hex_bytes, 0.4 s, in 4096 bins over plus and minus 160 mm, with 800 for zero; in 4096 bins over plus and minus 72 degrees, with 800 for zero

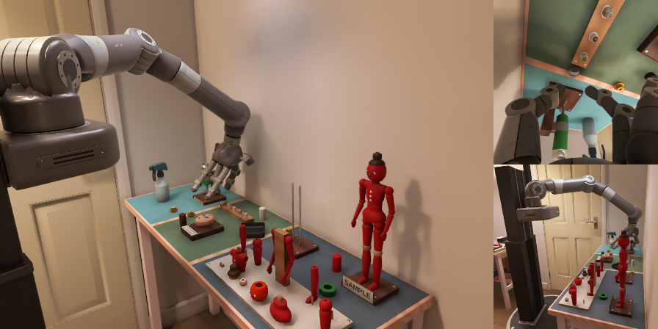R -110 465 1317, -24 97 11, -59 -5 -81, 33, tips 0 -30 176, 30 120 161, 0 27 178, -30 125 157. Base. Camera 1243, -1 28 96, 100 5 0

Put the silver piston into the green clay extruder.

8277EC89A800800800C818008008008007F080E800800800800800800800800800
